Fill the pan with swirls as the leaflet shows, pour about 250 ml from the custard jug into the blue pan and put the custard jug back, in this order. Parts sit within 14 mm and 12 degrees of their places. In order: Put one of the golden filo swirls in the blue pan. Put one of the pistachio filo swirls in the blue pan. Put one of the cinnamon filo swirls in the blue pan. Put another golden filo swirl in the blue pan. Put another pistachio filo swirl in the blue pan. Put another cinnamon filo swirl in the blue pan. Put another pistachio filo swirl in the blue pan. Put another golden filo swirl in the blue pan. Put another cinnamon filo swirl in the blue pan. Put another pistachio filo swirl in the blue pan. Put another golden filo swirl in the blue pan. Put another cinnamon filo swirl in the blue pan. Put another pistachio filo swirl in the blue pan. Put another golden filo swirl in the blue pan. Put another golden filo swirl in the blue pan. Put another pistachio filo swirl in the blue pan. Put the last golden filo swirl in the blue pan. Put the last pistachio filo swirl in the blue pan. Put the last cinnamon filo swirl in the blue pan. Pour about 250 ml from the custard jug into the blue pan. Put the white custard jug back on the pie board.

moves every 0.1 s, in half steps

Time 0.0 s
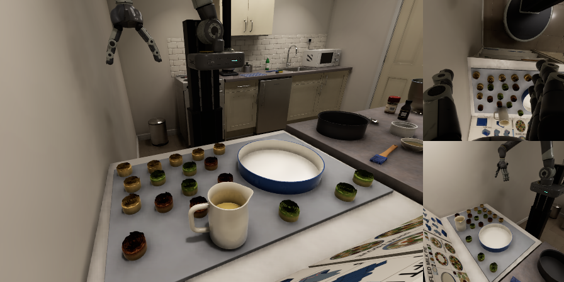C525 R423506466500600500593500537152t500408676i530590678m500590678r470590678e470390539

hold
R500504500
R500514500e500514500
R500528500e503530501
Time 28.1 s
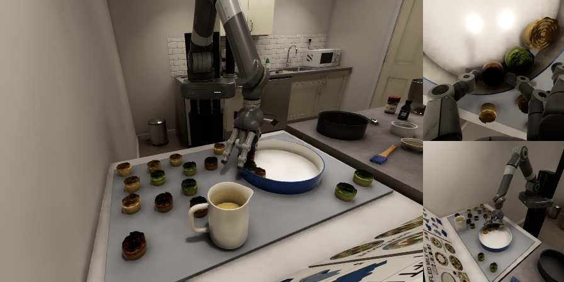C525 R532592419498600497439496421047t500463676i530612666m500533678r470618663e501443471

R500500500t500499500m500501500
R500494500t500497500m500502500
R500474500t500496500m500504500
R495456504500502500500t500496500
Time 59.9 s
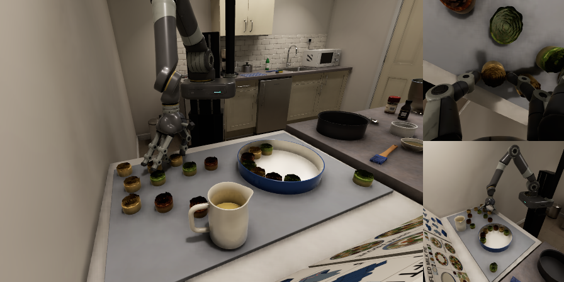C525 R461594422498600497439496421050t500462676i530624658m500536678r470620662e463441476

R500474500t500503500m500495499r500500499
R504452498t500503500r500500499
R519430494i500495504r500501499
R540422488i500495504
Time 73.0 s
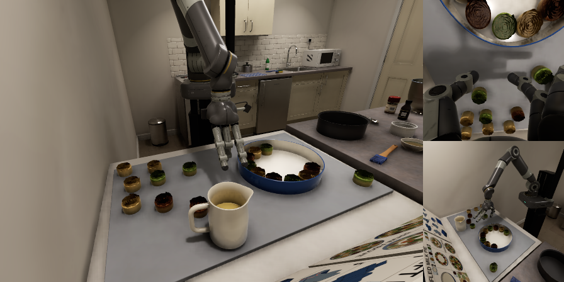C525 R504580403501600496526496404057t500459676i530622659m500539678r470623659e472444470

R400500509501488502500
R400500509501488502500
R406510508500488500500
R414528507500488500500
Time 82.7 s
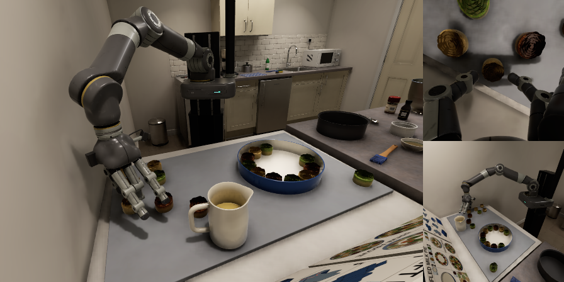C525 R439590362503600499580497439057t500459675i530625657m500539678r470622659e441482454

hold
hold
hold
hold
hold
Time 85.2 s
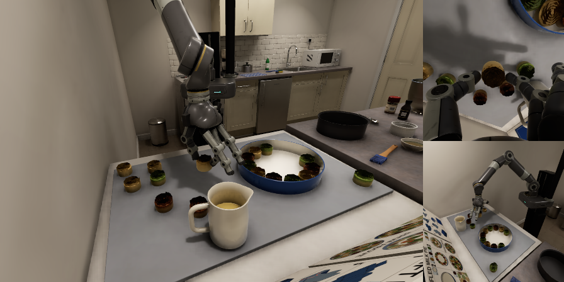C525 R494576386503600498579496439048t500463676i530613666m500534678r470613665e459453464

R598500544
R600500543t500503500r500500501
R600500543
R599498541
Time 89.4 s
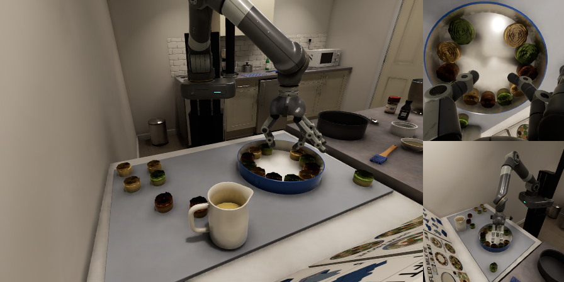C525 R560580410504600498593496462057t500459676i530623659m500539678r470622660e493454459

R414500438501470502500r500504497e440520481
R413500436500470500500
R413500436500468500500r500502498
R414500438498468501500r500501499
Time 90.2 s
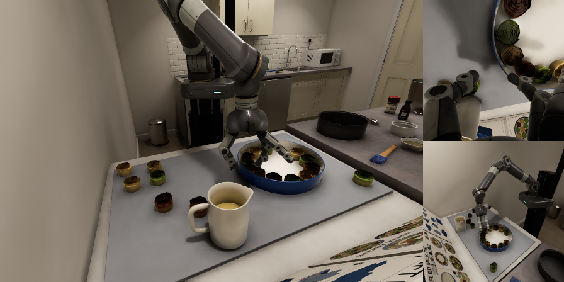C525 R522580381504600501599496511057t500459676i530624657m500539678r470625657e470464453

R414500438498470501500
R414500438498470501500
R414502438500468500500
R417504439500470500500
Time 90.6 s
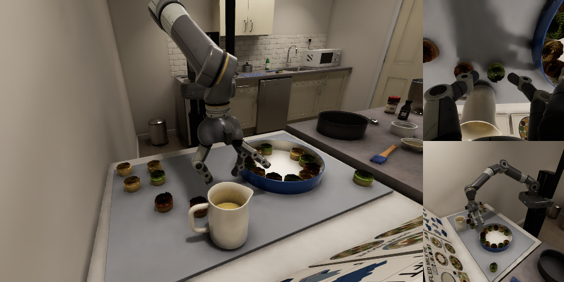C525 R503580367504600502594496535057t500459676i530624657m500539678r470625657e463473450

R422516441498472501500
R432532450498474501500
R460544471499484503500
R487546488e495536489
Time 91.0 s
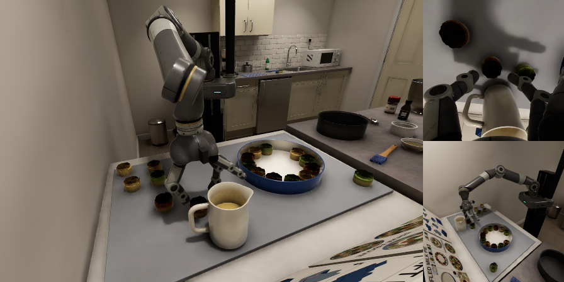C525 R488587357504600503586496551057t500459676i530624657m500539678r470625657e462484445

R499528498e494518496
hold
R500498500
hold
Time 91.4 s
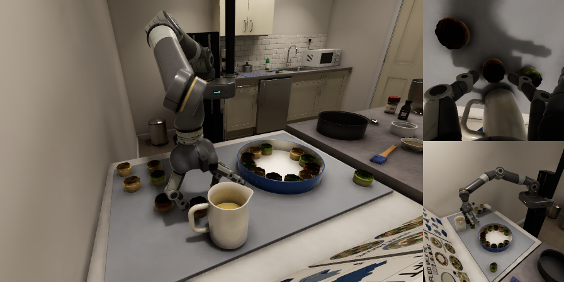C525 R488590357503600502586497551057t500459676i530624657m500539678r470625657e461487445

hold
hold
R499514503t500505500m500495500
R498528505
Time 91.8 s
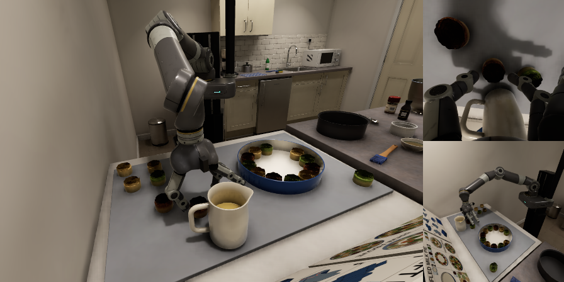C525 R488591357503600502586497551055t500460676i530624657m500538678r470625657e461487444

R499522503t500505500
Rt500501500m500500501
R501498502t500502499i500497502m500496499r500497502
R501492502i500495504r500494505
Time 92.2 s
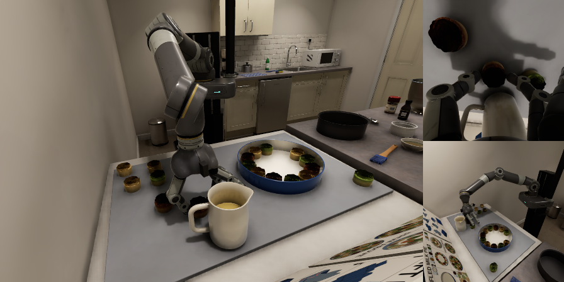C525 R488594357503600502586497551050t500462676i530623658m500536678r470624658e461488444

R500474500t500503500i500493505m500495499r500493506
R501454502t500503500i500494505
R513430512500496500500i500495504r500494504
R530420526500492500500i500496503r500496503
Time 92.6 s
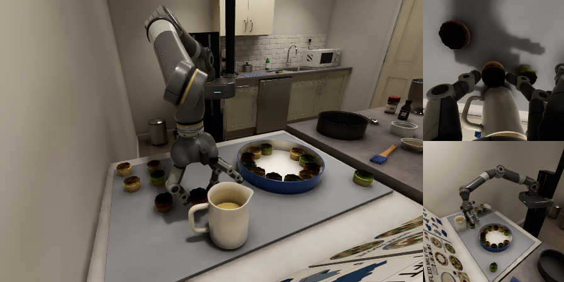C525 R489584358503600502585497552049t500463676i530616664m500535678r470616664e461482446

R553440545500488500500
R571470562502484499500
R577490568502482499500e504460520
R580496569502482499500
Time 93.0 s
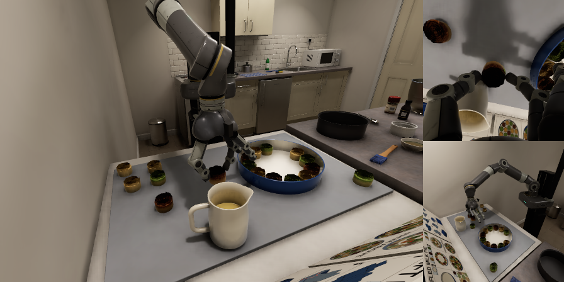C525 R501576369503600502580497560048t500463676i530614665m500535678r470614665e462469452

R579500571502482499500
R581500571502482499500
R580500569500482500500
R580498569500482500500
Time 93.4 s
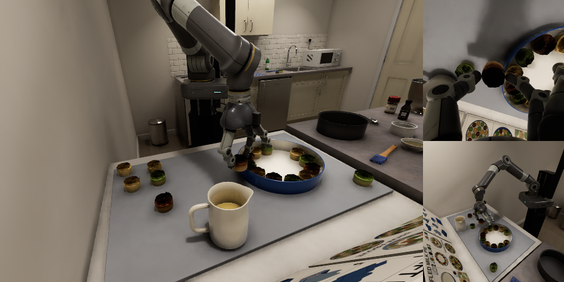C525 R521576386502600502569497572048t500463676i530614665m500534678r470614666e466462455

R581498571502482499500
R581500571502480499500e523488504
R581500571502480499500
R578500570502482499500
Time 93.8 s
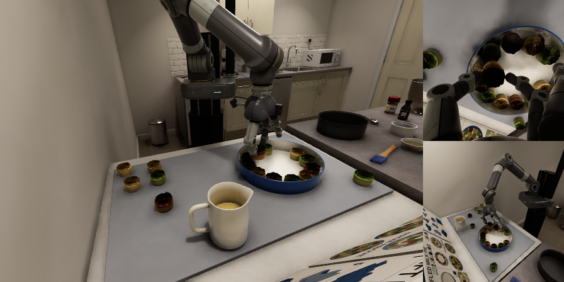C525 R539576402502600503558497582047t500463676i530614665m500534678r470614666e472458457

R580498569502482499500
R580500569500482500500
R580502569499482498500
R575504567501482497500
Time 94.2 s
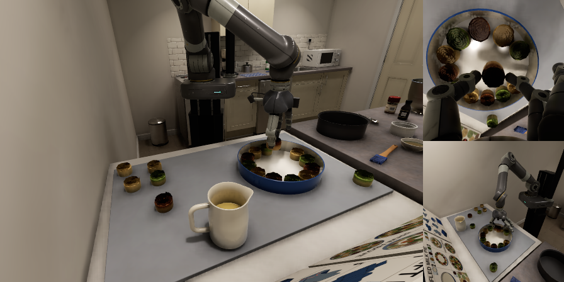C525 R557576418502600503546497589047t500464676i530614665m500534678r470614666e482456458

R555512551502486499500
R534520531500492500500
R516516513
hold
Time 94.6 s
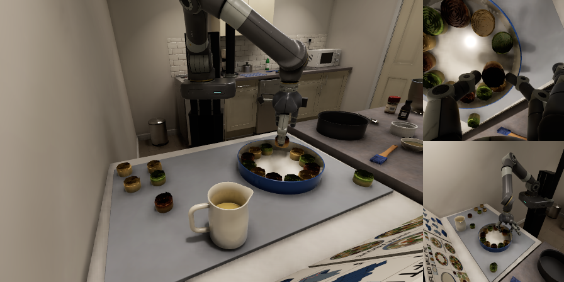C525 R566579426501600503539497592047t500464676i530614665m500534678r470614665e488457457

hold
hold
R498518501
R498538501
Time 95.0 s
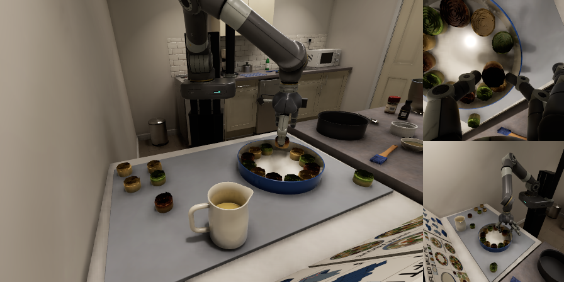C525 R566580426502600503539497592047t500464676i530614665m500534678r470614665e488458456

R500548500e504530479
R500548500
R498540501
R500526500
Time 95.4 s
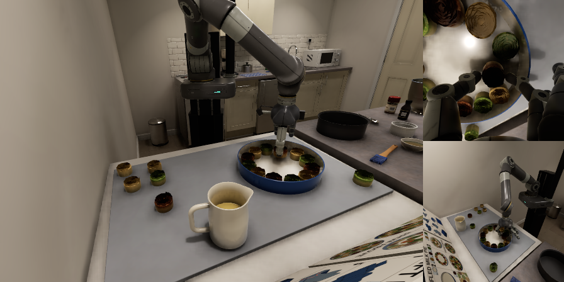C525 R565591426501600503540496592047t500464676i530614665m500534678r470614666e489464452

R500512500
hold
hold
hold
R500500500m500498500
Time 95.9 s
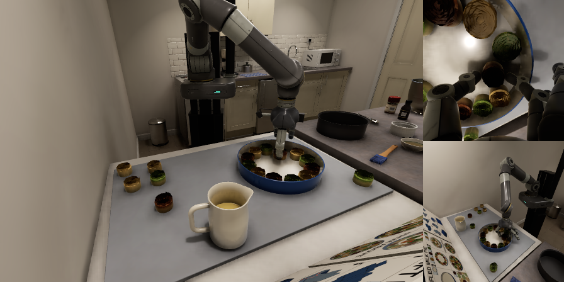C525 R565593426502600503539497592047t500464676i530614665m500534678r470614666e490465452

R500502500t500499500m500500501
R500500500t500498500m500502500
R500496500502500499500t500497500m500503500
R499494498511500495500t500496500m500504499
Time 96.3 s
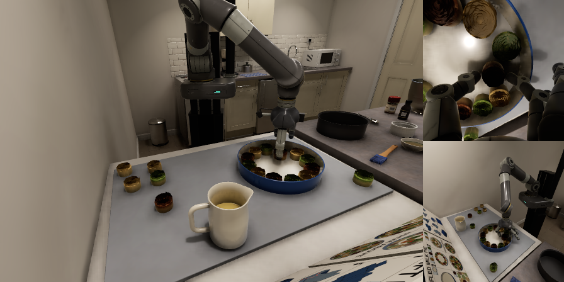C525 R565592426502600503539496592050t500462676i530614665m500536678r470614666e489465451

R497494497519500492500t500496500i500501499r500501499
R496496495526500489500i500505496m500502500r500505496
R498494494530500488500i500508494r500508494
R498494494531500485500i500508494r500508494
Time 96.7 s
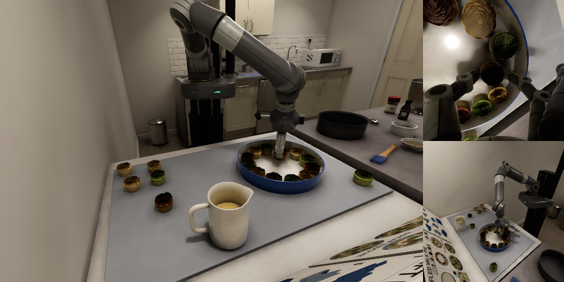C525 R565591425510597524538474589057t500459676i530620661m500539678r470620661e483473447

R498496496531500485500i500506496r500505496
R501496502528500489500i500503497r500502498
R504496509520500492500i500502499r500501499
R508498520511500495500r500502498
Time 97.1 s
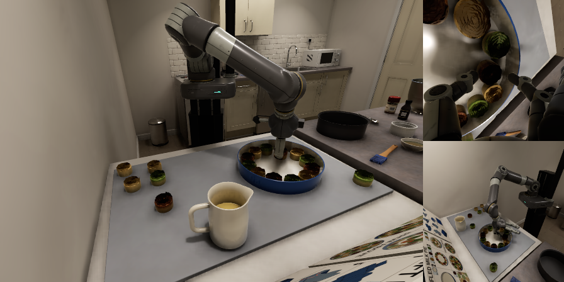C525 R566590427517589541535455582057t500458676i530624657m500539678r470622660e478482443

R511498528r500504497
R512500530
R511498526r500502498
R505492513
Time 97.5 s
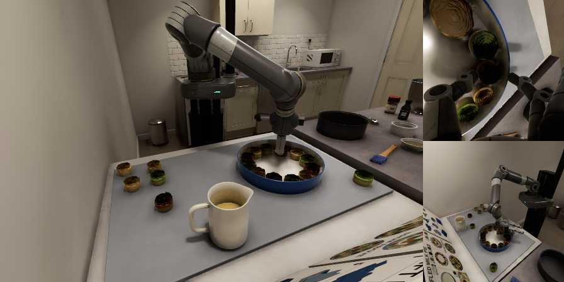C525 R568589433518589542535455582057t500458676i530624657m500539678r470625657e478482443

R500484500
R494470492500502500500
R488460487498506501500
R471464471494518502500
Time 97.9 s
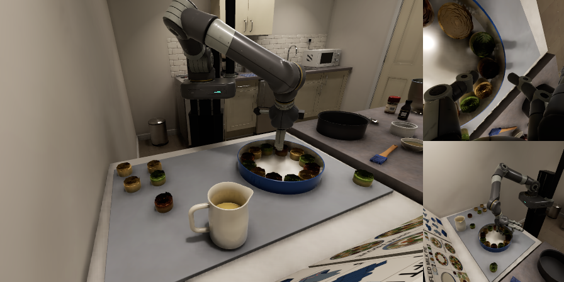C525 R566582430519590540538456581057t500458676i530624657m500539678r470625657e477477445

R455474454493528503500e457474517
R446488442492532506500e457480517
R445498440492532506500
R448498441492532507500
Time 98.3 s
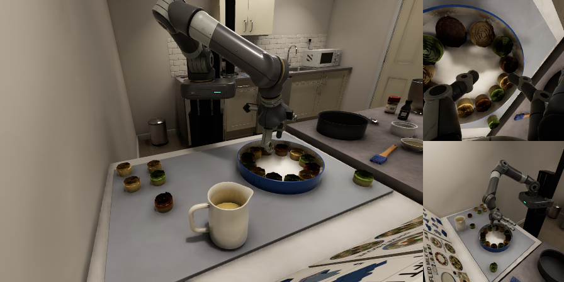C525 R555580417524593528559463572057t500458676i530624657m500539678r470625657e468472449

R449498443492534507500
R448500441490534508500
R446500442493532509500
R449500443493532509500
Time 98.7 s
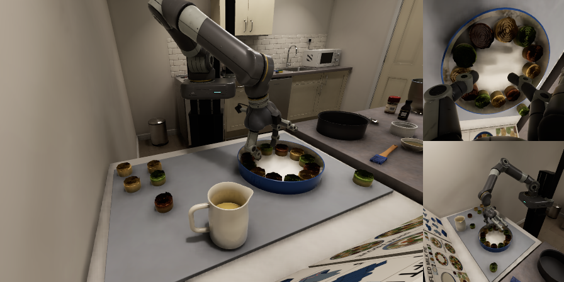C525 R543580404523596517578471555057t500458676i530624657m500539678r470625657e464468452

R448500441493532509500
R448498441493532509500
R448498441494532511500
R450500441494532511500
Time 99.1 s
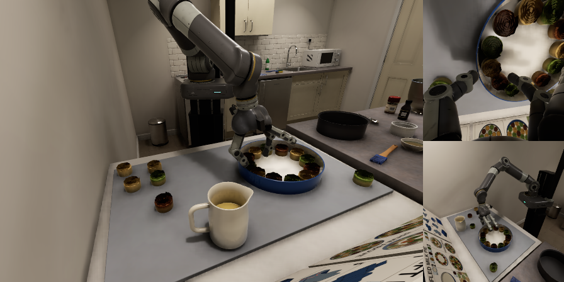C525 R533580392520598509590479538057t500458676i530624657m500539678r470625657e464466453

R450500441496534510500
R448500441496534512500
R450500441498532512500e511510491
R450500441498532512500e512516487
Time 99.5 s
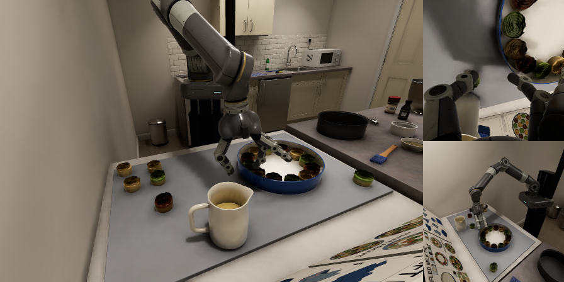C525 R521580378513599502598487513057t500458676i530624657m500539678r470625657e466467452

R450502441498532512500e518518486
R453518444498530512500e520528481
R459534452500526511500e519538477
R474544469499516507500e513536479
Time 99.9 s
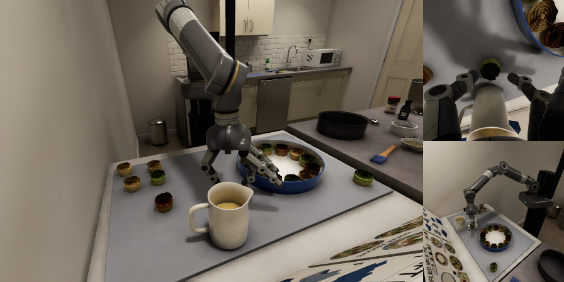C525 R510585365504600500599496488057t500458676i530624657m500539678r470625657e470474448

R491544489499506503500
R497526499
R500508500498500501500
hold
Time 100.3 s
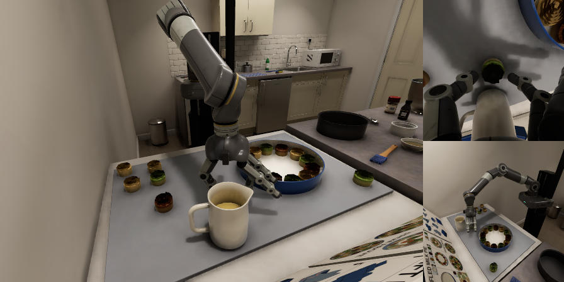C525 R510590364504600500599496487057t500458676i530624657m500539678r470625657e471478446

hold
R501514502t500504500m500496500
R499528503t500505500m500495500
R499522503t500505500m500495500
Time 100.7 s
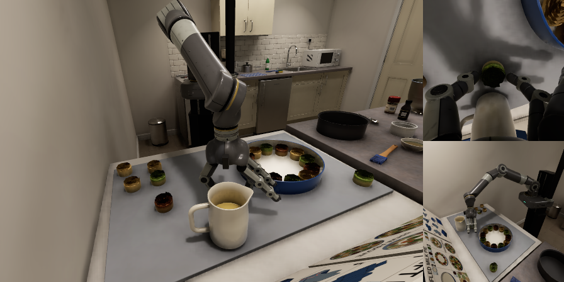C525 R509594365504600500599496487051t500461676i530624657m500536678r470625657e471479445

R500504500t500505500m500495500
R500496500t500502500m500498500
R500492500t500502499i500496504m500496499r500495504
R500478500t500503499i500494505m500494499r500493506
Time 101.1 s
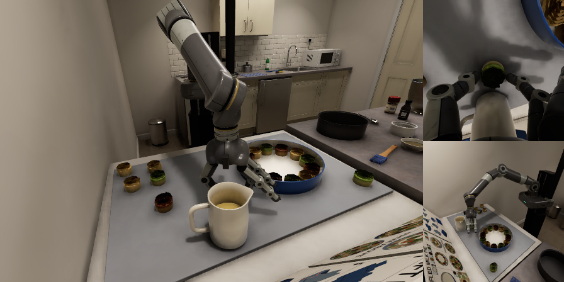C525 R510593365504600500599496487049t500463676i530623659m500535678r470622659e471479445

R501458502i500494505r500493506
R508436510500498500500m500495499r500493505
R518424523i500496503m500496499
R533438545500496500500
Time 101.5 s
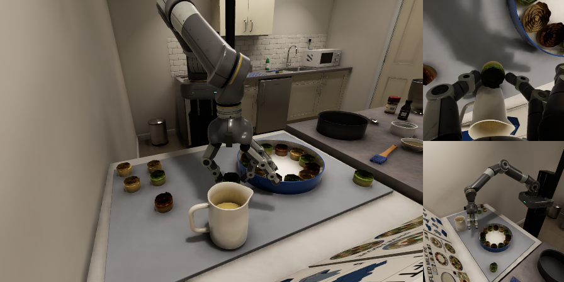C525 R512579368504600499599496488048t500463676i530617663m500534678r470614665e471471449

R549464566501494502500i500496503r500499501
R556486574503492501500e504458526
R560496577502492499500
R557500576502492499500
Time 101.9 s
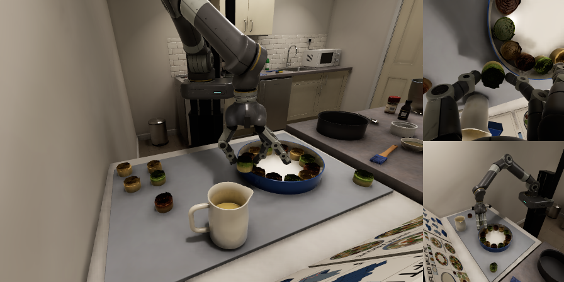C525 R525576385503600499600497494047t500463676i530614666m500533678r470614666e472460456

R560498577502490499500
R560498579500490500500
R558500578500492500500
R559500580502492499500
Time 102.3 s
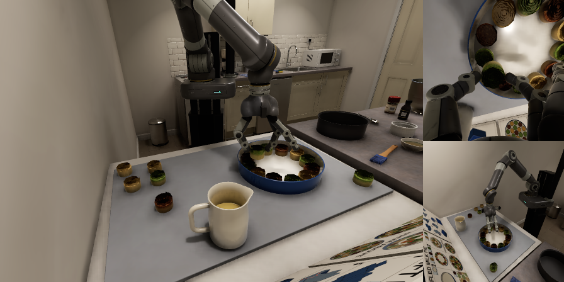C525 R538576403503600499600497501047t500463676i530614666m500533678r470614666e477452461

R558500578502492499500
R559502575502492499500
R556504572502492499500e523488510
R539514553e518498501
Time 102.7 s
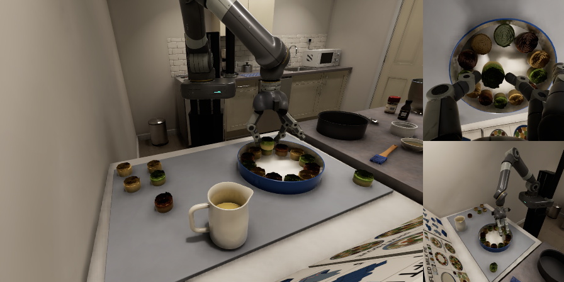C525 R550577419503600500600497507047t500463676i530614666m500533678r470614666e483448464

R524520531500496500500e514504497
R512514513
R502504504
hold
